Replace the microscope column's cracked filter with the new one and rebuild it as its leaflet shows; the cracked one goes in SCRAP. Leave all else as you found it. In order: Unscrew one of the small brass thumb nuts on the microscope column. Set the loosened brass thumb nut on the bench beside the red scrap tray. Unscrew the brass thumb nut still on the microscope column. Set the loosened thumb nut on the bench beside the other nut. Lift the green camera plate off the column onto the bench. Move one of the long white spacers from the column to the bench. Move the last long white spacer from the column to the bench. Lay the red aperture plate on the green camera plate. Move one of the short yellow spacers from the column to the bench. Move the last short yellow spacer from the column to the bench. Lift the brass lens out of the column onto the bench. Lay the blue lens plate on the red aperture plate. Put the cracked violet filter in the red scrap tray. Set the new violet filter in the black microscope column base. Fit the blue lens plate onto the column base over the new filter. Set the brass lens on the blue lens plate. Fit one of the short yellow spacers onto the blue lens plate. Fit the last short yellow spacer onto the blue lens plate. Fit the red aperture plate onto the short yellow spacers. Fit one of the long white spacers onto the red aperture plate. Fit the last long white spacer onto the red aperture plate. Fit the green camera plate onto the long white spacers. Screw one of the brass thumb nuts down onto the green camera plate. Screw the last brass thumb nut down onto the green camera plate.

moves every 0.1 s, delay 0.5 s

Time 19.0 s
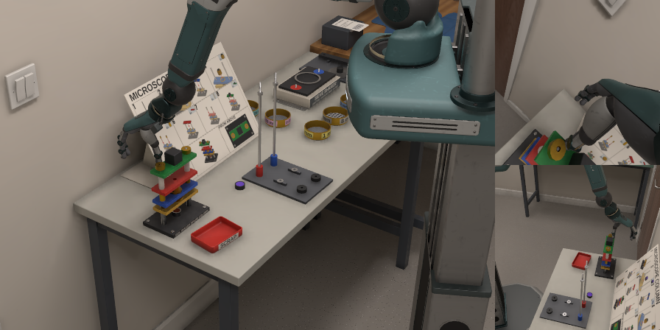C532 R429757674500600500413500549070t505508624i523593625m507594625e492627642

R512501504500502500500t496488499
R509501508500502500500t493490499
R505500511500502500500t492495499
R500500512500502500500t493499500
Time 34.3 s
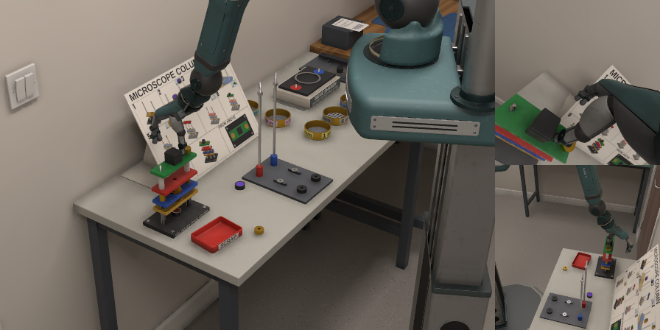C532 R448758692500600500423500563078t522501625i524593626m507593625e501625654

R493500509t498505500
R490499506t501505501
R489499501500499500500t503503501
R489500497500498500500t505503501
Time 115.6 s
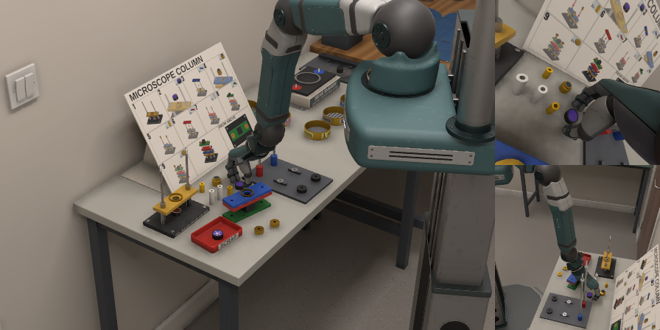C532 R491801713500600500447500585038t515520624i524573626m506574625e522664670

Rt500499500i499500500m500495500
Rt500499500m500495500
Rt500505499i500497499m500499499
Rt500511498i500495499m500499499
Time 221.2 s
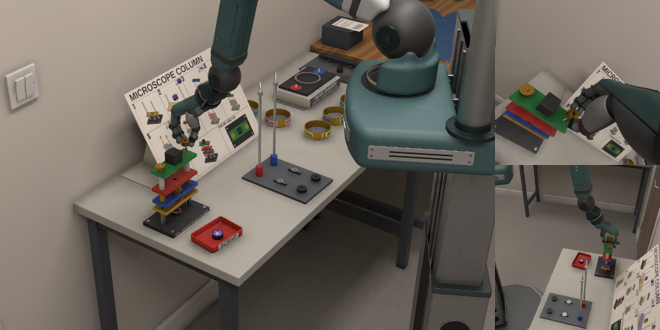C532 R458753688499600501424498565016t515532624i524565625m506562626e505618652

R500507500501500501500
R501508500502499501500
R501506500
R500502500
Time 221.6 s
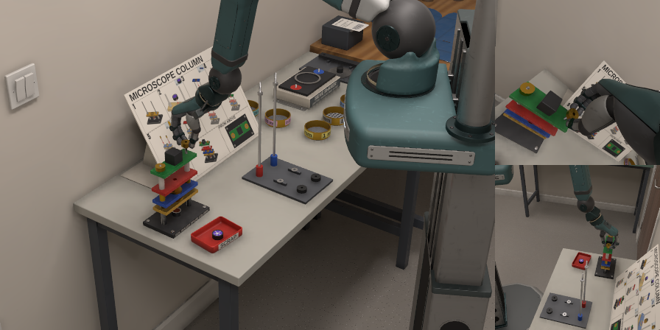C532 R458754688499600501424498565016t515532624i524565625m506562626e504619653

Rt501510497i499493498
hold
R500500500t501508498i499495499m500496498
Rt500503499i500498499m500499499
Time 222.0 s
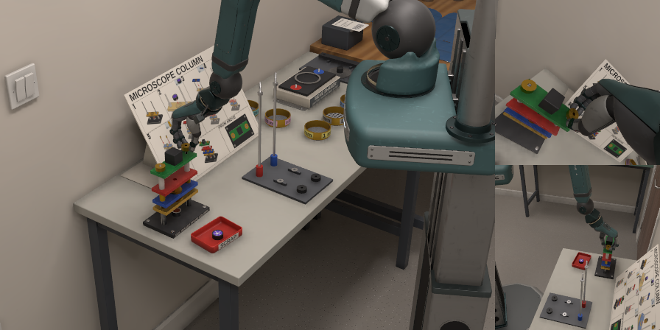C532 R458757688498600503423497564016t515532624i524565625m506562626e504622653

R499500501t500499500i500501500m500501500
R498499502t500497500i500503500m500503500
R497499503499500499500t500495500i500505500m500505500
R494500504t500483500i500516500m500517500
R492501506499501499500t501468499i500526500m500527500
R491501508498501499500t501467498m500524500
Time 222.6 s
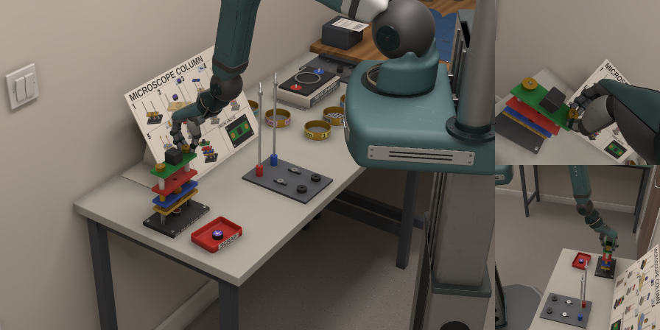C532 R458758688498600503423496564017t515532624i524565625m507563625e504622653

R491500509t500483499
R489500509t500498500
R488500508
R488500502500499500500
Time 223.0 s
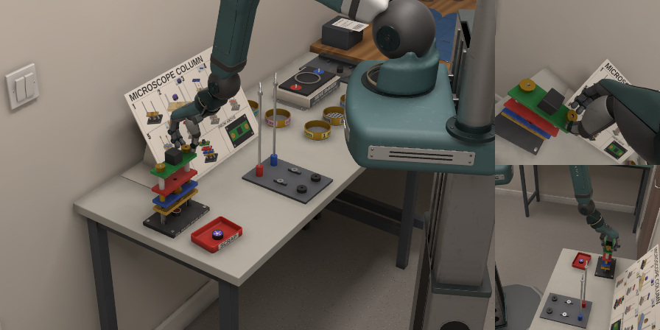C532 R456758689499600502423498564040t515520625i524576625m507574626e503623653

R489499497500498500500t500502500
R488499497t501505501
R487500501500499500500t502507501
R488500506t501508501
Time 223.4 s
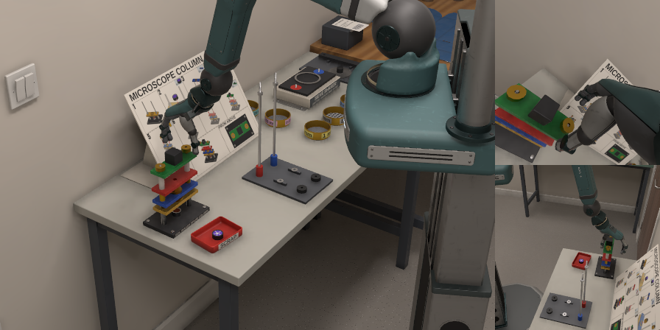C532 R452758693500600500424500565081t515498624i524593625m507593626e503625654

R491499510t499510501
R496499513500501501500t497511501
R501500513500502500500t493510501
R506500511500502500500t489508501
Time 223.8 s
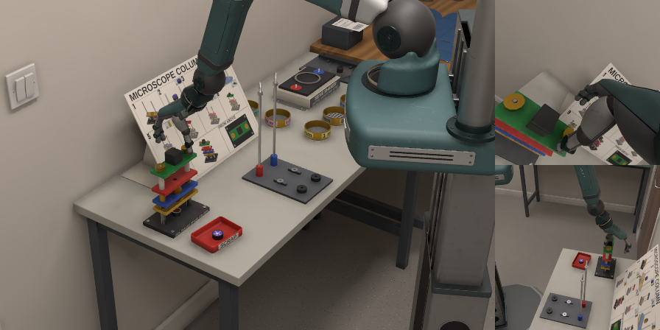C532 R448758692500600500423500564084t515494624i524593625m507593626e502626652

R510501508501501500500t486504500
R511501502501501500500t488499499
R511501497t493495499
R509500494t501493500
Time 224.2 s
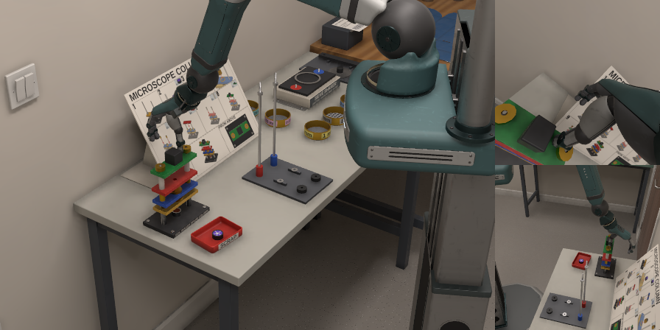C532 R445758696500600499424500565075t525503624i524593625m507593626e502628654

R507500491t504491500
R503500489500499500500t506493500
R499500487500498500500t507493500
R494500489500498500500t509495500
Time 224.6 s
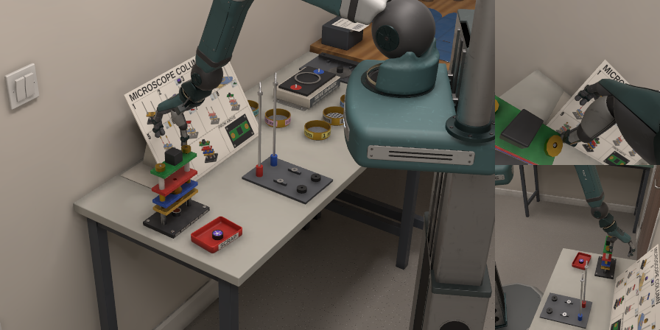C532 R449758699500600500425500567070t511508625i524593625m507593626e504627655

R491500492500498500500t511498500
R489500497t509502500
R488500502500499500500t506505501
R490500506t502505501
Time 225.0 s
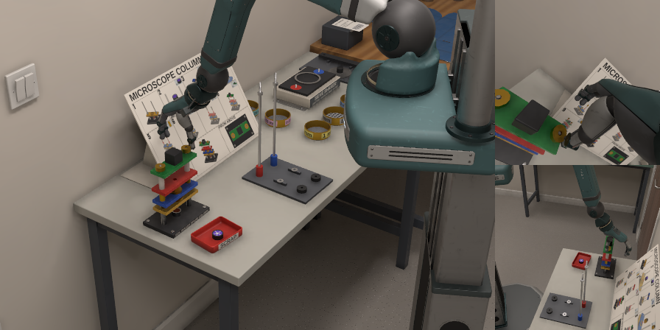C532 R451758695500600500425500566078t508500624i524593625m507593626e503625654

R493500509t499505501
R497500511500501500500t497505501
R501500512500502500500t494505500
R506500511500502500500t490505500
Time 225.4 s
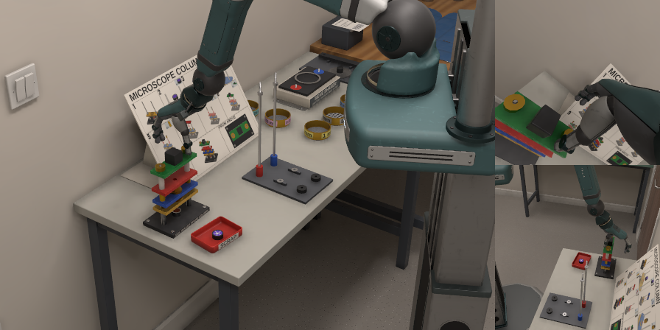C532 R447758692500600500423500564083t519495624i524593625m507593626e502626652

R509500508500502500500t489503500
R512501504t486499500
R513501497t487495499
R511502491500500500500t489492499
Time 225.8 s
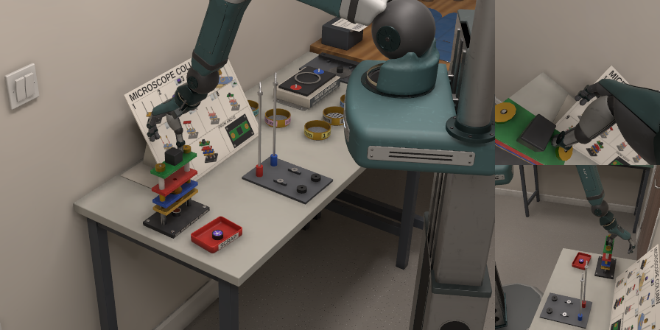C532 R445758696500600500423500564080t526498624i524593625m507593626e502628654

R508501488500499500500t493490499
R503501487t498490499
R499500488500498500500t502493500
R494500490500498500500t504496500
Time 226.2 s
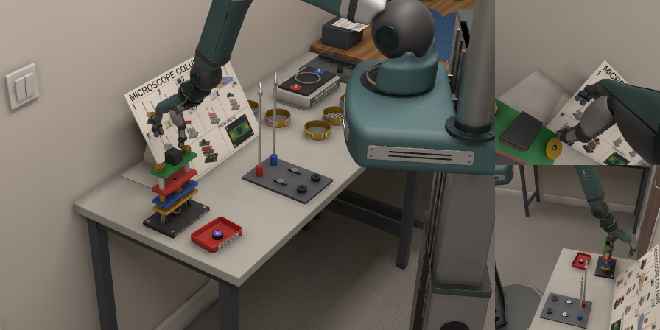C532 R449758699500600500425500567070t517509625i524593625m507593626e504627655

R491500492500498500500t507499501
R489500496500498500500t507501501
R488500501t508504501
R489500506t507507502
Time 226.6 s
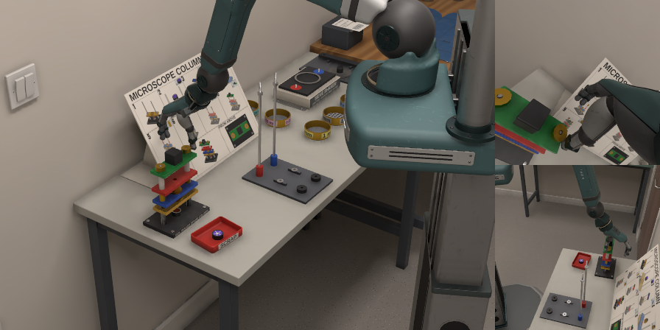C532 R451758695500600500425500566079t506499623i524593625m507593626e503626654

R491500510t505510502
R496499513500501500500t501511501
R500499514500502500500t497512501
R505500512500502500500t492510501
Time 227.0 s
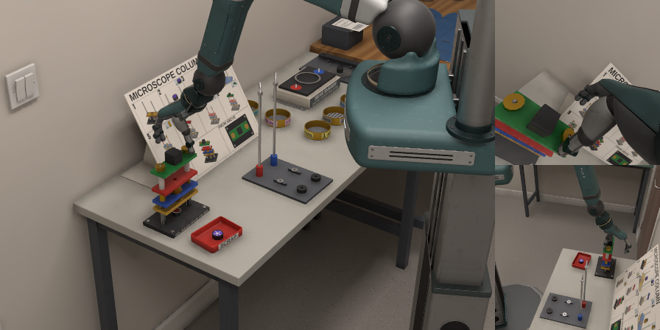C532 R448758692500600500423500563087t511491623i524593625m507593626e502627652

R509501509500502500500t489507501
R513501504t487502500
R513501499501501500500t487497499
R510501492500500500500t490493499
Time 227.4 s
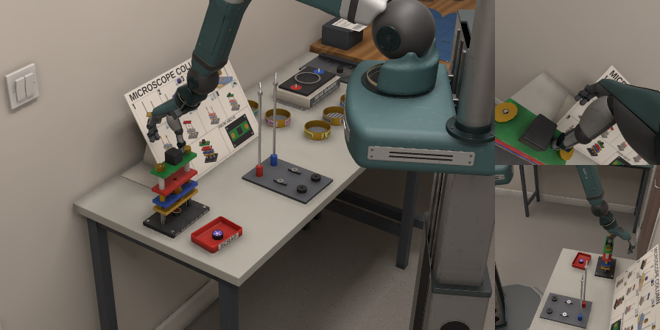C532 R445758695500600500423500564081t526498624i524593625m507593626e502628653

R507501489500499500500t493490499
R504501487t498488499
R500500488500498500500t502489499
R495500489500498500500t506490500
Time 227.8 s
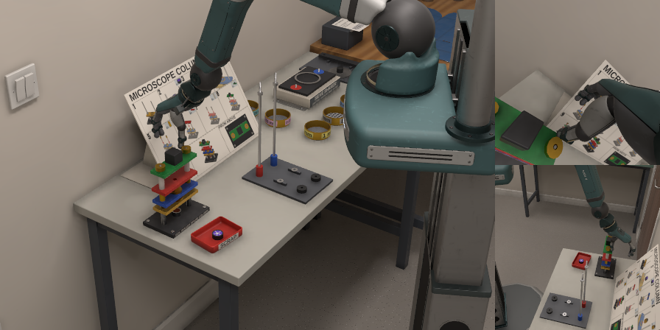C532 R449758699500600500426500567067t516511625i524593625m507593626e504627655

R492500491500498500500t509494500
R493500495t511498501
Rt510503501
R499500501500500500500t508505501
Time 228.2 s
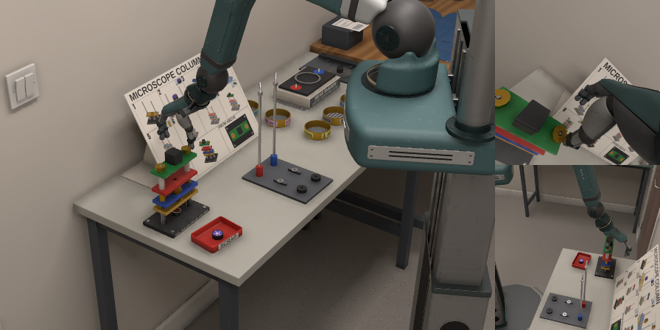C532 R451758695500600500425500566077t505501623i524593625m507593626e503626654

Rt504505501
Rt501505501
R495500501t499505501
R491500503500499500500t498505501
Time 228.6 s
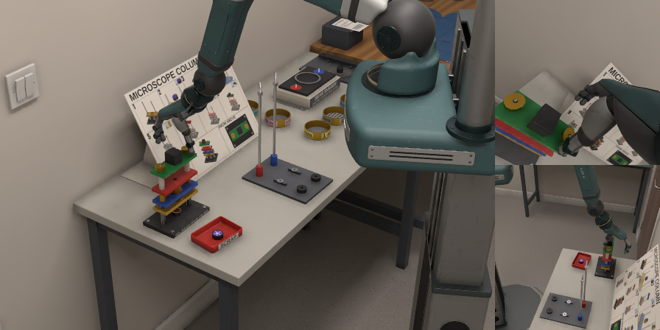C532 R448758692500600500423500564084t515494623i524593625m507593626e502626653

R490500506
R492500510500500500500t497507501
R496500512500501500500t495508501
R501500513500502500500t492508500
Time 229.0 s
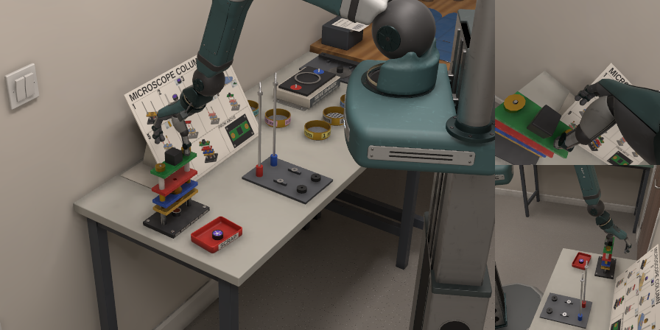C532 R448758692500600500423500564081t519497624i524593625m507593626e502626653

R506500511500502500500t488506500
R510501508t485503500
R512501502501501500500t487498499
R512501497t492495499
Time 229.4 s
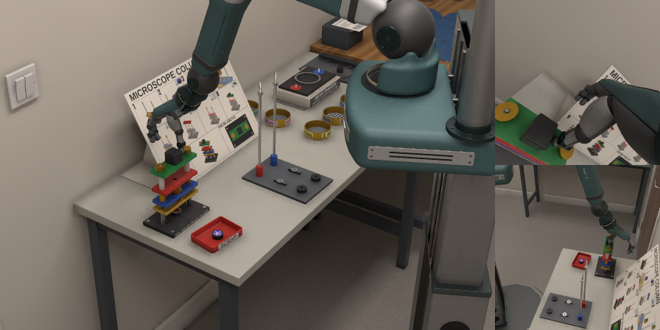C532 R445758695500600500423500564080t524499625i524593625m507593626e502628653

R509500493t500494499
R507501491t503493500
R503500490500499500500t505494500
R499500488500498500500t507495500
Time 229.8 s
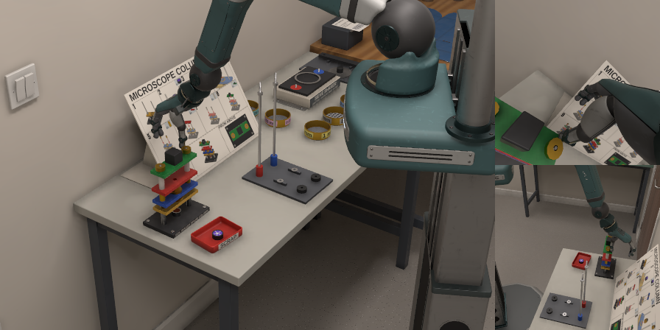C532 R449758699500600500425500567072t511506625i524593625m507593626e503628655

R494500489500498500500t508496500
R490500492500498500500t510499501
R488500497t509502501
R487500502500499500500t507505501
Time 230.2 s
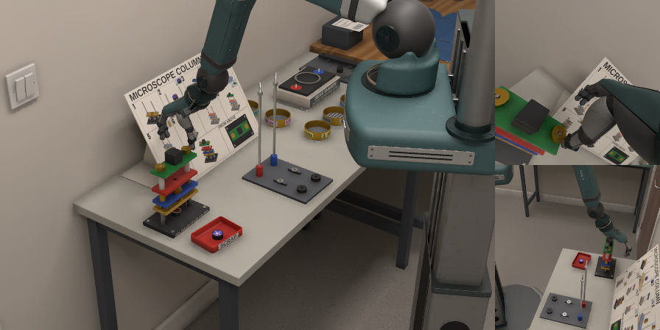C532 R451759696500600500425500566077t508501624i524593625m507593626e504626655

R489500506t503506501
R493499509t500506501
R498500511500502500500t497506501
R501500512t494505500
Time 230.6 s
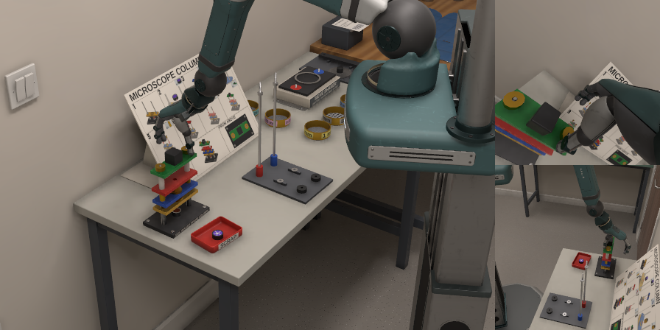C532 R447759692500600500423500563084t518495624i524593625m507593626e502627653

R505500511500502500500t491505500
R509500508500502500500t488503500
R512501503t486498500
R513501498t488494499
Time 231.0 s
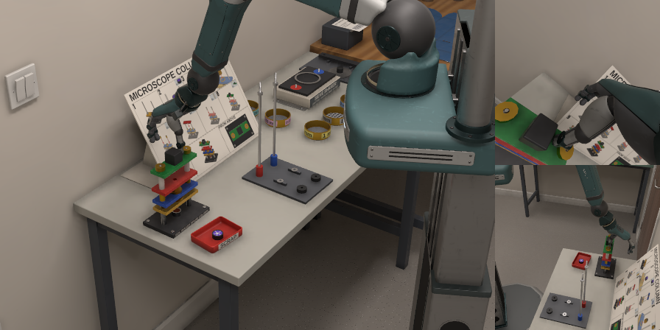C532 R445759695500600500423500564080t524499624i524593625m507593626e502628653

R511501492t491491499
R508500489t496490499
R503500488t500492499
R499500489500498500500t503494499
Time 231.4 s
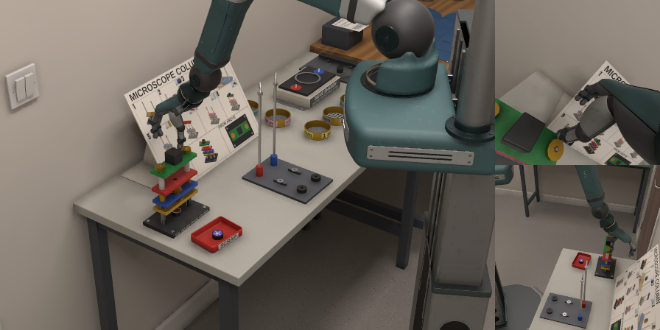C532 R448758699499600500425499567070t518509625i524593625m507593626e503628655

R494500490t505497500
R492500492500498500500t506499501
R493500495t508502501
Rt509504501
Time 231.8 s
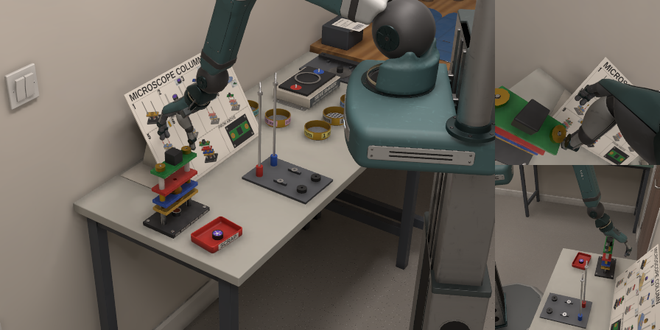C532 R451759696500600500425500566079t507500624i524593625m507593626e503626655

R498500501500500500500t507507501
R500500501t503506501
R499500501t501506501
R495500502t500506501
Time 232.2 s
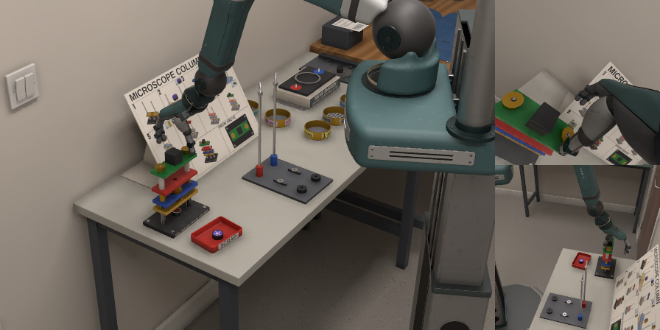C532 R449759692500600500423500564084t513494623i524593625m507593626e502626653

R491500503500499500500t499507501
R490500506t498508501
R492500509500500500500t496508501
R496500512500501500500t494508501
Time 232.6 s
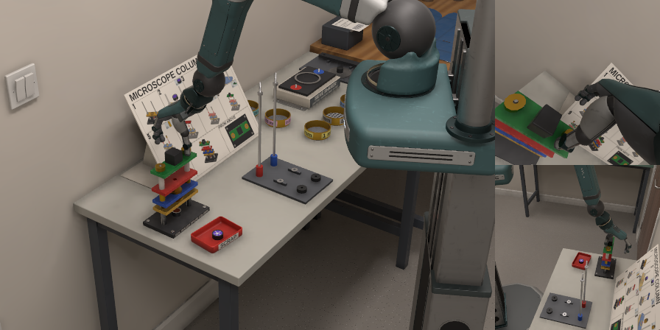C532 R449759692500600500423500564082t518497624i524593625m507593626e502626653

R501500513500502500500t492506500
R506500512500502500500t488506500
R508500509t485504500
R507501505501500500500t483500500
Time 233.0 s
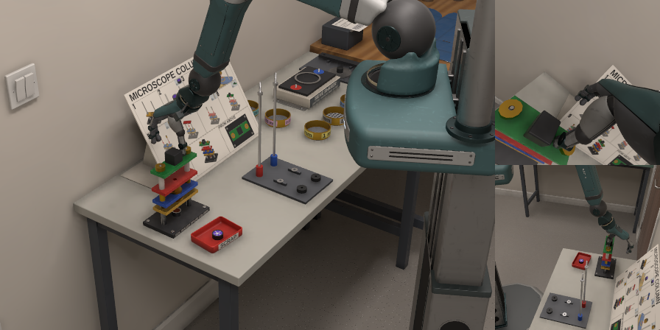C532 R445759694500600500423500564079t521499624i524593625m507593626e501628653

Rt487496499
R500500497t497495499
Rt503495500
R500500500t506491500i500505500m500505500
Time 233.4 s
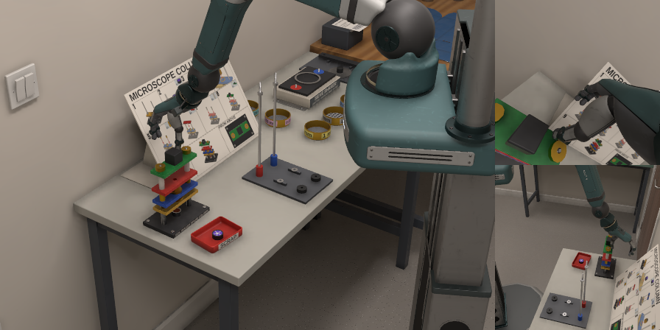C532 R447758699500600500425500566070t520508625i524593625m507593626e503628655

R501500505500501500500t507481498i500509500m500513500
R501497509t508480497
R501488506t507480495i500507499
R504477501t506483494
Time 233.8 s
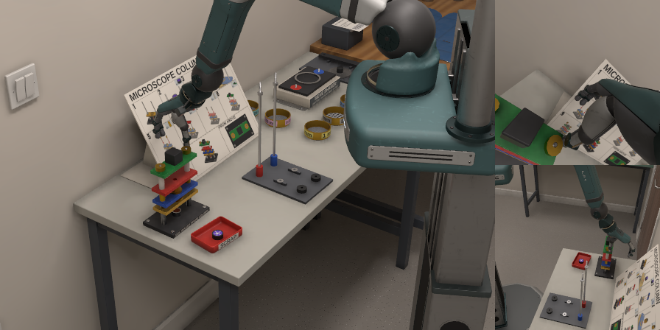C532 R448759699500600500425499566075t509504624i524593625m507593626e503628655

R512468492499501500500t505490495
R522466484t499502501
R532473475t497507503
R540483469t497508504
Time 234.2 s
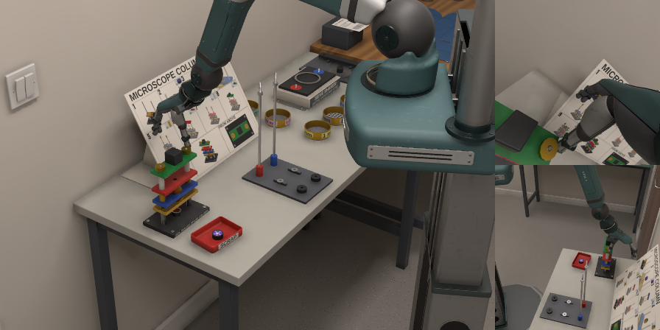C532 R448756701500600501425499567096t516485622i524605625m507606626e504628656

R544490466500501499500t498505502
R544493466
R544494466
R544494466499501500500
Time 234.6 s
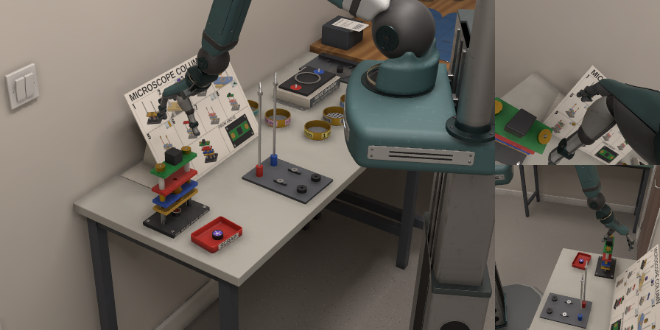C532 R455744695500600500426499567096t517483621i524606624m507606626e508612653

R544494466499502500500
R542495467
R535496473
R525497480500500499500
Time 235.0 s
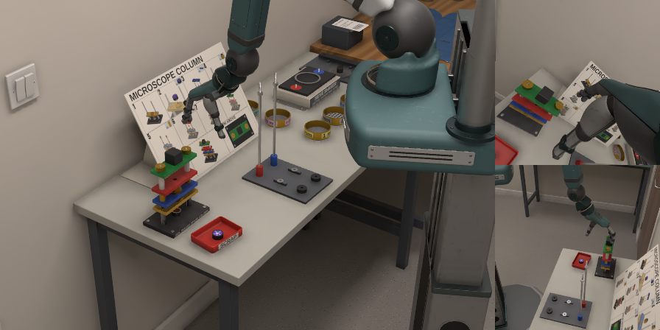C532 R475740679500600501427499568096t515488623i524606624m507606626e512602650

R514498490
hold
R500500500
hold
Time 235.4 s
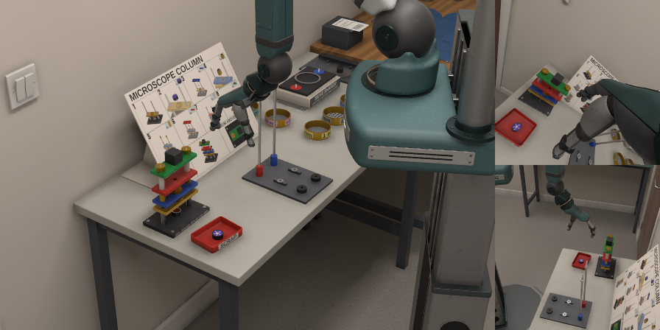C532 R491738667500600500428499569096t515488623i524606624m507606626e515598649

hold
R500500500
hold
hold
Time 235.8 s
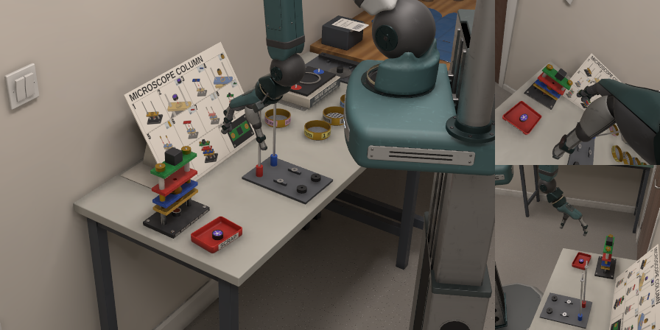C532 R493738665500600500428500569096t515488623i524606624m507606626e515597649

hold
hold
hold
hold
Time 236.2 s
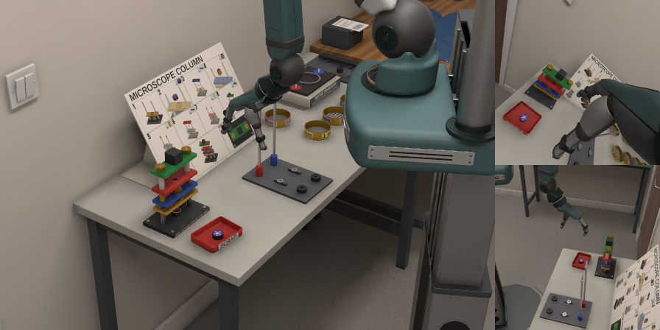C532 R493738665500600500428500569096t515488623i524606624m507606626e515597649

hold
hold
hold
hold
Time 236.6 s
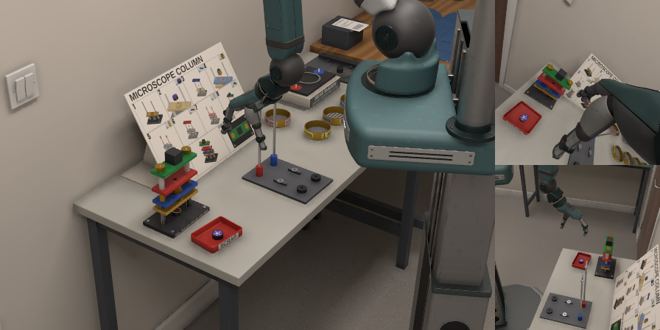C532 R493738665500600500428500569096t515488623i524606624m507606626e515597649

done
